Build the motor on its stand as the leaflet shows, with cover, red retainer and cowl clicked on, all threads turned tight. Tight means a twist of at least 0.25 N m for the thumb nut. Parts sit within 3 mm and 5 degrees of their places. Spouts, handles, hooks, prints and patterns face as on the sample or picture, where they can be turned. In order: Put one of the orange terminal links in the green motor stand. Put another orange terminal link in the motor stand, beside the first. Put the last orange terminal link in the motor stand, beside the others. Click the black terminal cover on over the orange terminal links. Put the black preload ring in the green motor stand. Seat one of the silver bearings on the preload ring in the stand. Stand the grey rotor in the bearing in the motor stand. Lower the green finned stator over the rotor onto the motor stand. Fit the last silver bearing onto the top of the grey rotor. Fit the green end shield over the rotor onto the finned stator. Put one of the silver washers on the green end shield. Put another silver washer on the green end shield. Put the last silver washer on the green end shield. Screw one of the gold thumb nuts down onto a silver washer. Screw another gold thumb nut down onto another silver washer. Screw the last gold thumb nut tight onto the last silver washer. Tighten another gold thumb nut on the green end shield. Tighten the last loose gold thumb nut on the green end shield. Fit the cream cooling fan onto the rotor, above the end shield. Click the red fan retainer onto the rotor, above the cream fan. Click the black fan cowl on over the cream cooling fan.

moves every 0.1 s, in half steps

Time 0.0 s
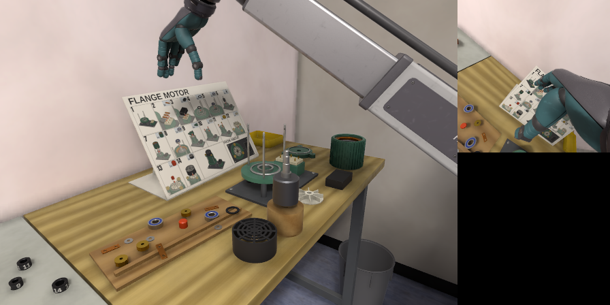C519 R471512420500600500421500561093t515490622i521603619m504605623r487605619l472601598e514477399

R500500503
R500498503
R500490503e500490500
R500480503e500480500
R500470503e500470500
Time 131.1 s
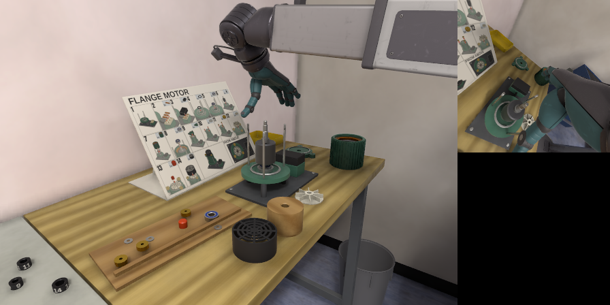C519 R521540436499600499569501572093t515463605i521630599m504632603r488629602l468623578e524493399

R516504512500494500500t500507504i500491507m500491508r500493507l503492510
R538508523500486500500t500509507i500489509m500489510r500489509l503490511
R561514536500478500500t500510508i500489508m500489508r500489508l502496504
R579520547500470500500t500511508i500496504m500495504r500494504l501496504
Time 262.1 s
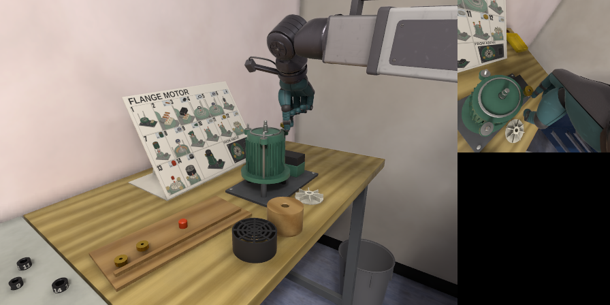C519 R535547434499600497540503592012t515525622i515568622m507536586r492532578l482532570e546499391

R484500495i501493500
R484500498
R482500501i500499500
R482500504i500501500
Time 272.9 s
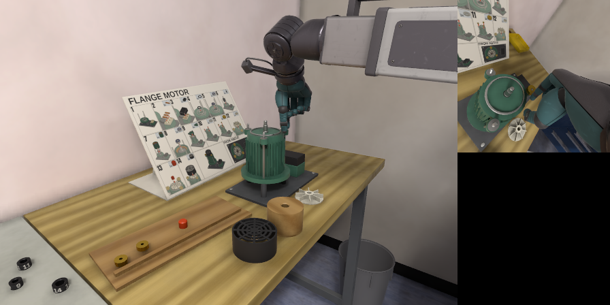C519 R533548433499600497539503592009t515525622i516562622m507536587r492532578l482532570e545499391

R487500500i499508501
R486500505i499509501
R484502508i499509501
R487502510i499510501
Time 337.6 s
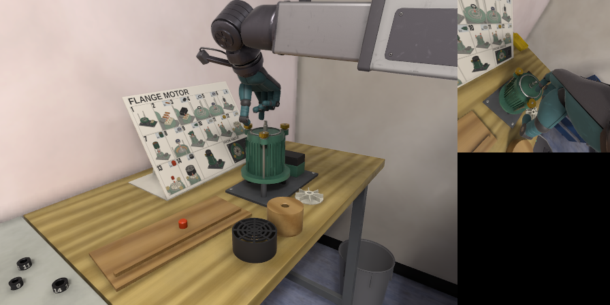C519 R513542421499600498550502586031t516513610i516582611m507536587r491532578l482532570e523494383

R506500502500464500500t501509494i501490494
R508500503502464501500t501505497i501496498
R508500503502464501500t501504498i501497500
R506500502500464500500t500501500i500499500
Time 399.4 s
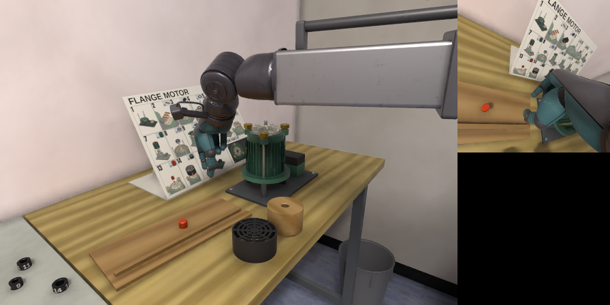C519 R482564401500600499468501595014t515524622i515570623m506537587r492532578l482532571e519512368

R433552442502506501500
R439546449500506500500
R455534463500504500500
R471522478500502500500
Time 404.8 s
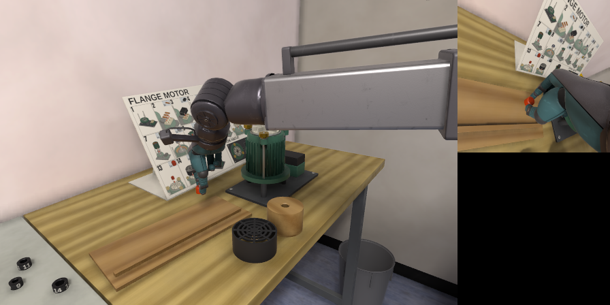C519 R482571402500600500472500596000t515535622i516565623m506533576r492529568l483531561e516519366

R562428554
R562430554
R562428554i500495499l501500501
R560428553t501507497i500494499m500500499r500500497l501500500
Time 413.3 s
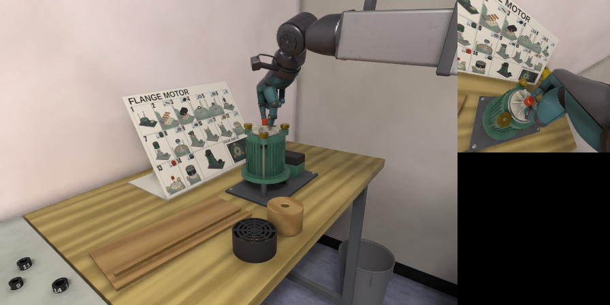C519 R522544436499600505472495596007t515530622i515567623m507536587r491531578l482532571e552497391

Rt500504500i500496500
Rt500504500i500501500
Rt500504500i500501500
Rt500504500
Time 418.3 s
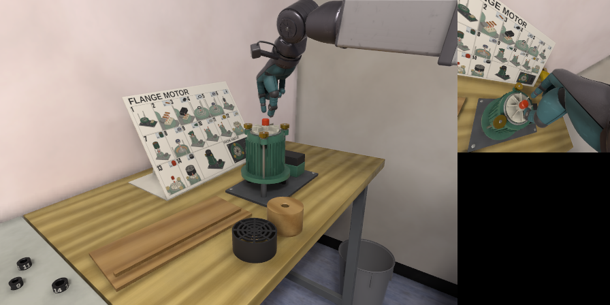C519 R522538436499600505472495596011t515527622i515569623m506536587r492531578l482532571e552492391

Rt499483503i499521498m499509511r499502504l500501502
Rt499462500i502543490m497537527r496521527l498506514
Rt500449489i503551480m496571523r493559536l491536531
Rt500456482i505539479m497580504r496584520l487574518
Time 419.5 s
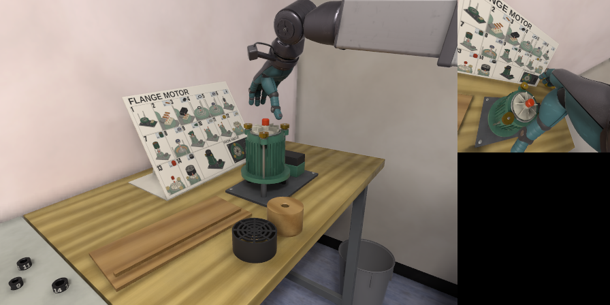C519 R519539431500600504470496595093t515470611i521620609m504620613r488620610l471614589e550493388

R452514431497488500500t500512508i500489508m500489508r500490507l501491508
R446518422498486499500t500511506i500489507m500489507r500489507l500491507
R446520416498484499500t500509504m500494503r500491506l500496503
R448522416497484500500t500506502i500493504m500494503r500496502l500496503
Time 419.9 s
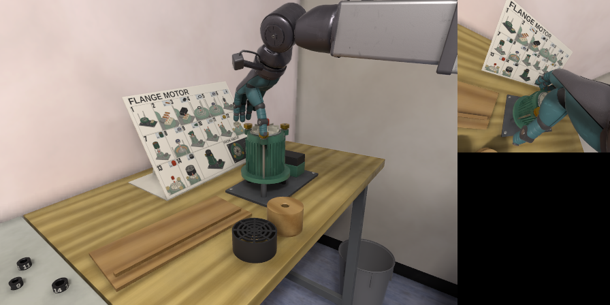C519 R507543414500600503460497591093t515484620i521608617m504609621r488608618l471605596e544496376

R460530417497486500500t500504501m500497502r500497501
R477542418497486500500t500504502i500498501m500500501
R491550418497484500500t500501499i500496501m500498501
R503556420497484500500t499500500i500499500m500499500r500501500
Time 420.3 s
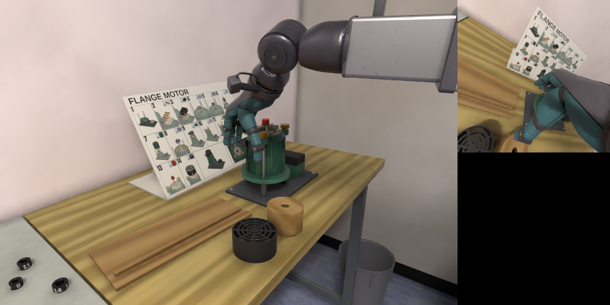C519 R503552396500600502450498587093t515488620i521603619m504606623r488606619l472602598e542502362

R510560420497486500500t499500500r500500501
R511562418496486499500t500505502i500499501m500498500
R511560423496486499500t501510502i500496501m500497500
R510556427497486500500t501512502i500495502m500497501
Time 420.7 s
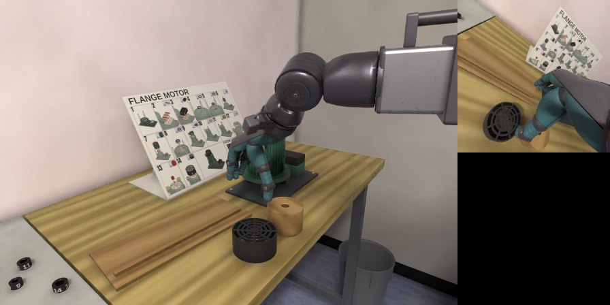C519 R506565379500600501441499581093t515495622i521601620m504604623r488606619l472602598e547512349

R507546440498488499500t500497500i500503499m500502500
R505532461498492499500
R503518480
R502508494497498500500
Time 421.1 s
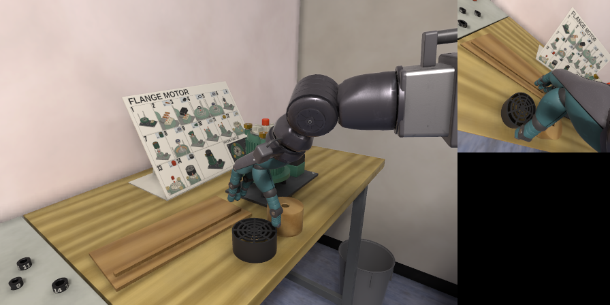C519 R507571371500600500437500578093t515490622i521604619m504606623r488606619l472602598e550518342

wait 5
R500500503
hold
hold
R501518506
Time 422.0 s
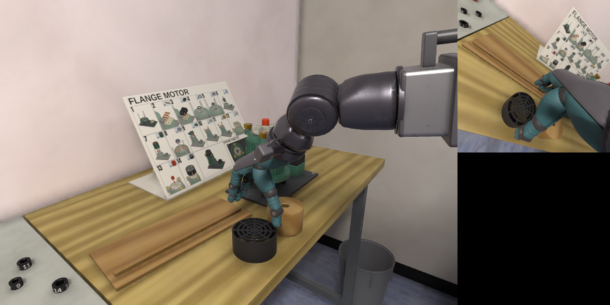C519 R507571371500600499437500578093t515490622i521604619m504606623r488606619l472602598e550518342

R501538508501498498500
R501558508
R500568507
R499554504
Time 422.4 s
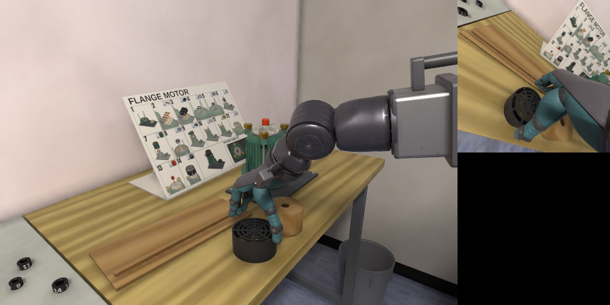C519 R507582372501600500436500577093t515490622i521604619m504606623r488606619l472602598e550527344

R500530503
R502512501
hold
hold
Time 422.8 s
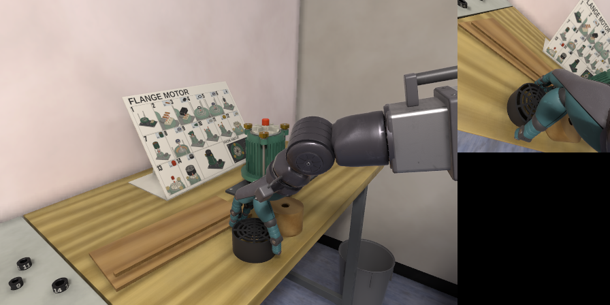C519 R507586372501600500436500577093t515490622i521604619m504606623r488606619l472602598e550530344

R499500502
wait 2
Rt500504500i500496501m500496500r500496500l500497502
Rt500505500i500495502m500495500r500494500l500496502
hold
Rt500505500i500499500m500494500r500496500
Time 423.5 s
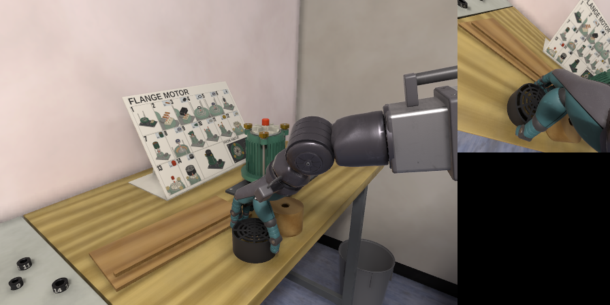C519 R507586372501600500436500577092t515494622i521600620m504601623r488601620l472599600e550530344

Rt500505500i500498500m500494500r500495500l500501499
Rt500502500i500496501m500494500l500502499
Rt500499500i500504499m500494500r499496500
Ri500506498m500499500r499496500
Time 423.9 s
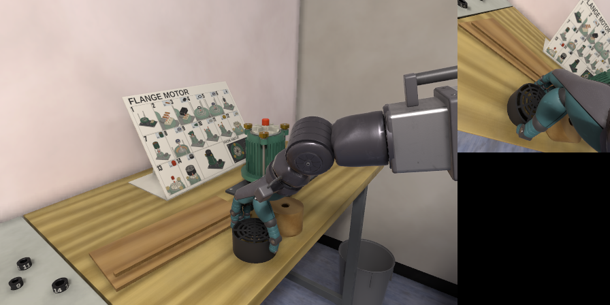C519 R507586372501600500436500577087t515496622i521600620m504595623r488595620l472600599e550530344

Rt500513501i500499500m500498500r499500500l500498501
Rt501527500i500491502m500495500r500501500l500495503
Rt501534498i499486503m500490500
Rt501530498m500486501
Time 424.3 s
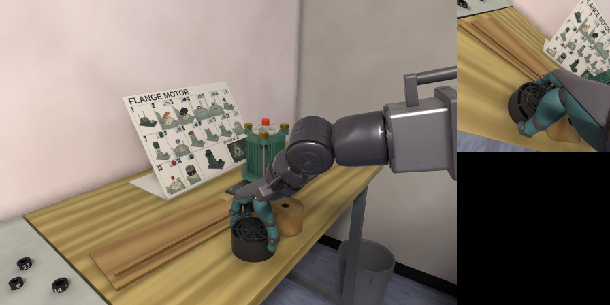C519 R507586372501600500436500577083t515502623i521601620m504598622r487595620l471596601e550530344

Ri499487503m501485500l501498501
Rm501484500
Ri500487503
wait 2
R500490503
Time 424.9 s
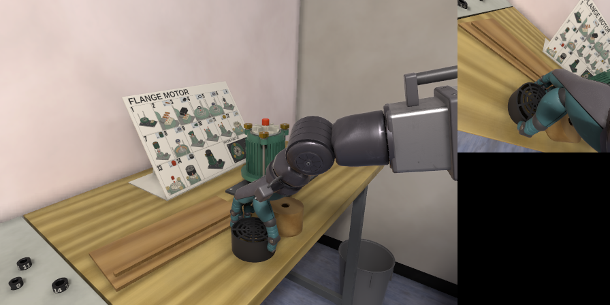C519 R507586372501600500436500577082t515501623i521600620m504597623r487595620l472594602e550530344

R500478503
R500456503
R501438506
R504426515500498500500
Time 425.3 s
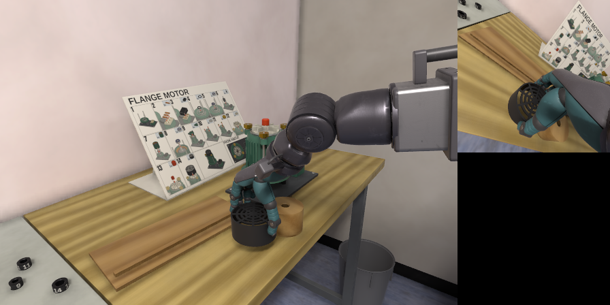C519 R507575373501600500436500577082t515501623i522600620m504597623r487595620l472594602e550523344

R505420529
R509416547500496500500
R513416560499494502500
R513416565499494502500
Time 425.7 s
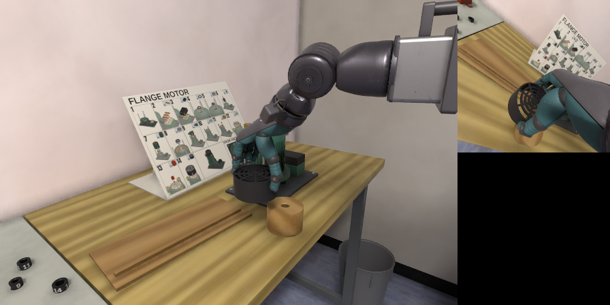C519 R509557383500600500434500575082t515501623i522600620m504597623r487595620l472594602e552509351

R513414565500494500500
R515414566500494500500
R515416566502494501500
R515420569502494501500
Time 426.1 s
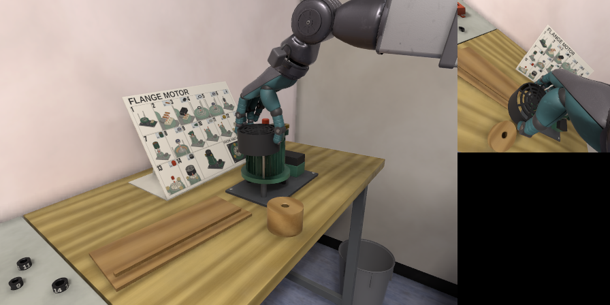C519 R512539396500600500430500572082t515501623i522600620m504597623r487595620l472594602e555495364

R516428572500494500500
R517448583500494500500
R518472592500494500500
R521492601500494500500
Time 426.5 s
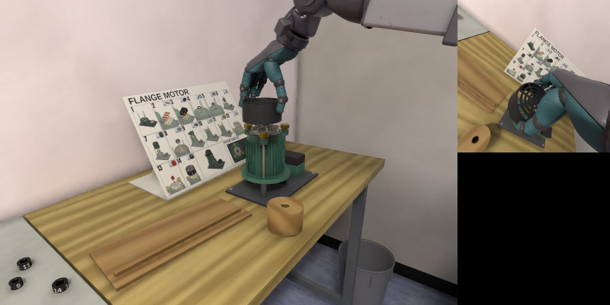C519 R516530414500600500427500568082t515501623i522600620m504597623r487595620l472594602e557485379

R523504605500496500500
R522512597502496501500
R519514584502496501500
R513512560
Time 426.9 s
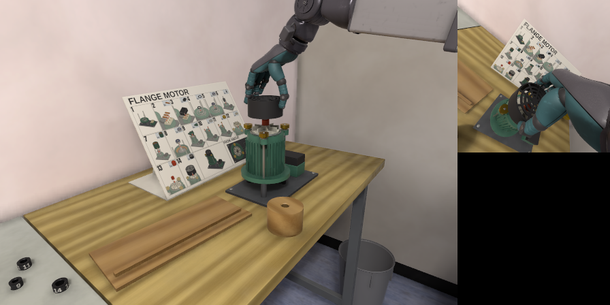C519 R520532433499600500425500566082t515501623i522600620m504597623r487595620l472594602e560486398

R508508536501498498500
hold
R500502503
hold
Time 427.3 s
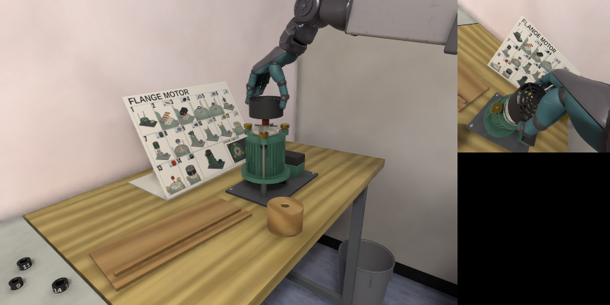C519 R521533436500600500424500565082t515501623i522600620m504597623r487595620l472594602e561487402

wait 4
Rt500529497
hold
hold
R499504502499500502500
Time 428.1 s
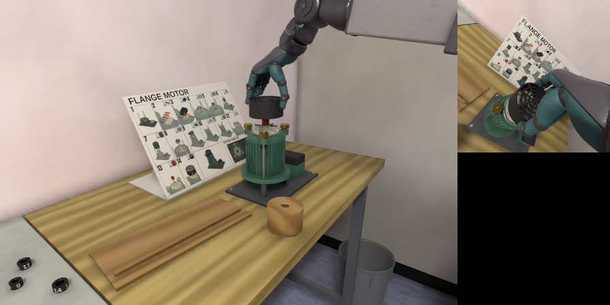C519 R521533436500600500424500565082t515501623i522600620m504597623r487595620l472594602e561487402

R497510500498500503500
R499520502
R499528502
R499526502
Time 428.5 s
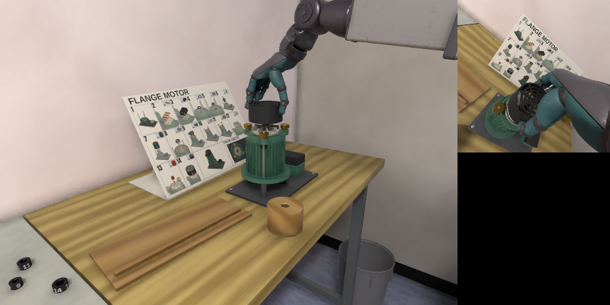C519 R521537436499600499424500565082t515501622i522600620m504597623r487595620l472594602e561490402

R499522502
hold
hold
R500500500
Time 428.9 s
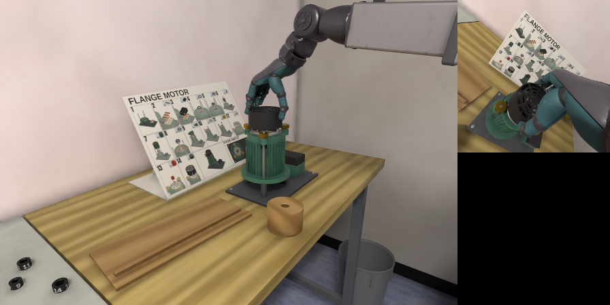C519 R521540436499600499424499565082t515501622i522600620m504597623r487595620l472594602e561493402

hold
hold
R500504503t501529498i498488503m501485500
R500510503
R499512502
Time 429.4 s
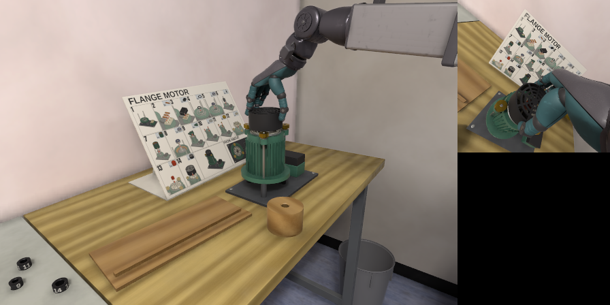C519 R521541436499600499424500565082t515501623i521600620m504597623r487595620l472594602e561494402

R499512502
R500512500
R500512500
R500512500
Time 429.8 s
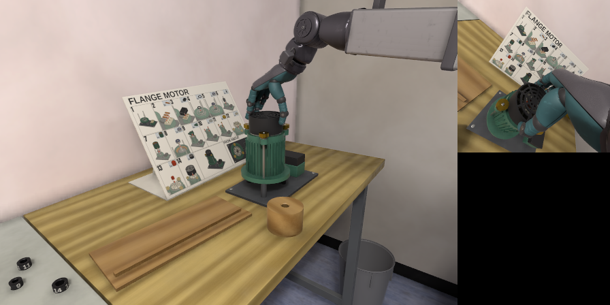C519 R521543436499600499424499565082t514501623i521600620m504596623r487595620l472594602e561496402

R499510502
R500508500
R500500500
hold
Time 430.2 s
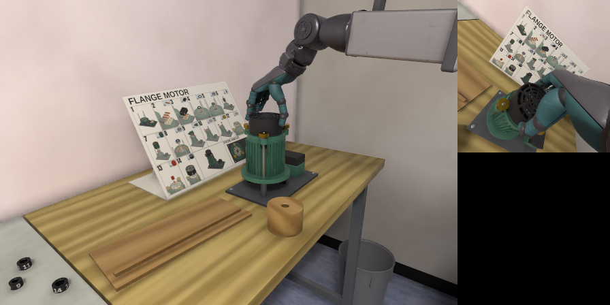C519 R521544436498600499424499565082t514501623i521600620m504596623r487595620l472594602e561496402

Rt503530497i499489502
hold
hold
hold
R499506502t503536496i499486503m501484500
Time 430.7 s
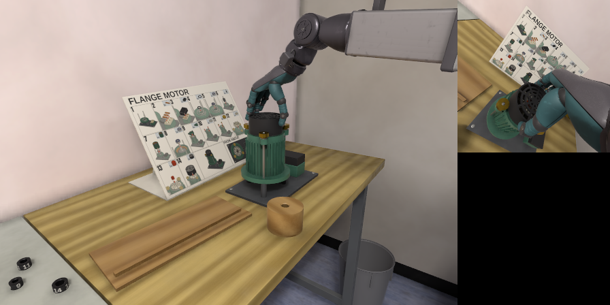C519 R521544436498600499424499565082t515501622i521600620m504597623r487595620l472594602e561496402

R499512502t504546491i499480503m501480499
R500516500t504548490i499479503
R499520502
Ri499478503m501479499
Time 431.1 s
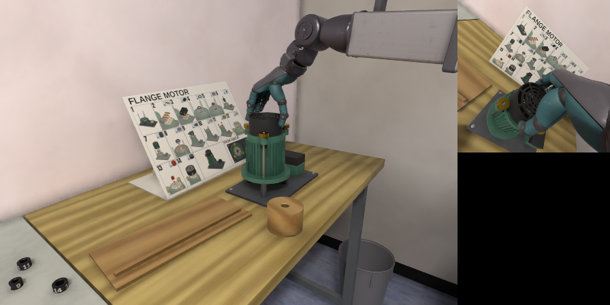C519 R521544436498600500424499565082t515503623i521601620m504597623r487595620l472594602e561497402

Rt504548489i500477503m501482499
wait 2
R498524503
R498530503
hold
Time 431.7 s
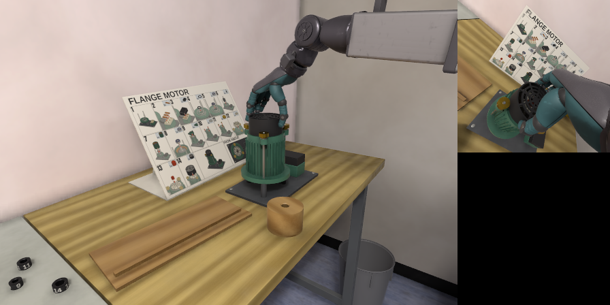C519 R521545436498600500424499565081t515503623i522601620m504598622r487595620l472594602e561498402

R496528502498500499500
hold
hold
R496518502
R498510503
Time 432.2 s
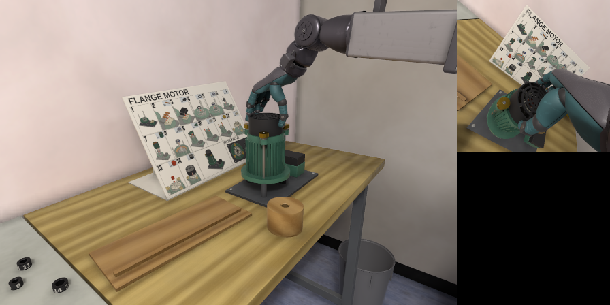C519 R521544436498600499425499566081t515503623i521601620m504598622r487595620l472594602e561497402

R498502503
R496494502
hold
hold
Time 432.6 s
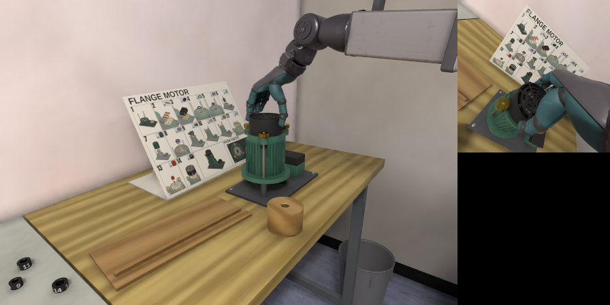C519 R521544436499600499424500566081t515503623i522600620m504598622r487595620l472594602e561496402

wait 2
Rt503537494i499484503m500486500
R498498503t501513500i500495501m500495500
Rt500499500i500500499m500501500
Ri500500499r500501500l500501500
Ri500501499m500501500r500502500
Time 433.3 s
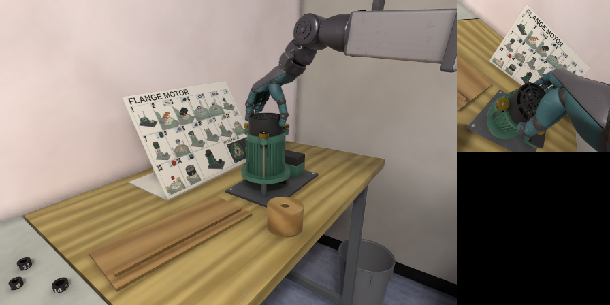C519 R521544436499600499424500565085t515499623i522600619m503599622r487595620l472594602e561496402

Rt500501500i500502499m500501500r500502500l500502499
Rt500499500i500504499m500503500r500504500l500503499
Rt500495499i500509496m500506500l500505498
Rt501489499i500511494m501507499r500508500l500505497
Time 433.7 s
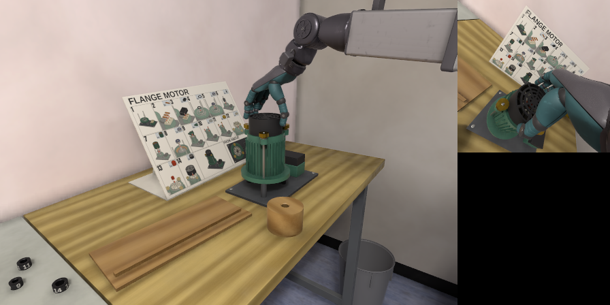C519 R521544436499600499424500565091t515497622i522605617m503602622r487599620l472598601e561496402

Rm501504500r500506500
Rt500496500i500504498m500501501
Rm500499501
Ri499499501
Rt500501500i499498502
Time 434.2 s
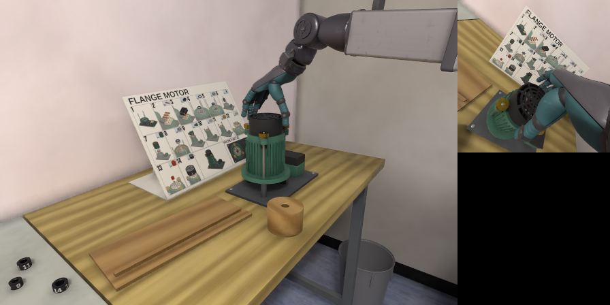C519 R521544436499600499424500565093t515490622i521613613m504605623r487605620l472601599e561496402

Ri500497502
R500500500i500497502
R500494500
R500484500i500498502
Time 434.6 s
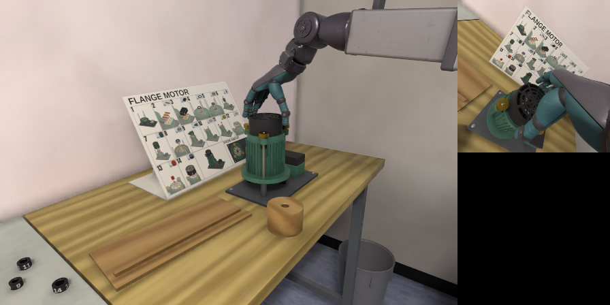C519 R521543436499600499424500565093t515490622i521610616m504605623r487605620l472601599e561496402

R500468500i500497502
R502452497
R514440485i500497501
R525436474i500497501
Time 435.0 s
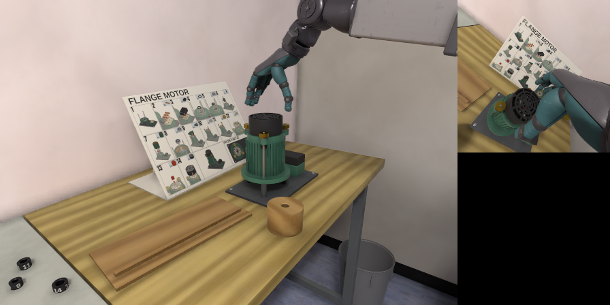C519 R522534434499600499424500565093t515490622i521606618m504605623r487605620l472601599e562488401

R535436464i500497501
R539440459i500498501
R532456464
R521472476
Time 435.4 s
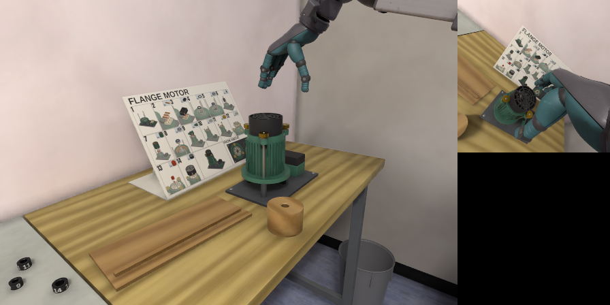C519 R530521426498600499425499566093t515490622i521604619m504605623r487605620l472601599e569478393

R510486490
hold
hold
hold
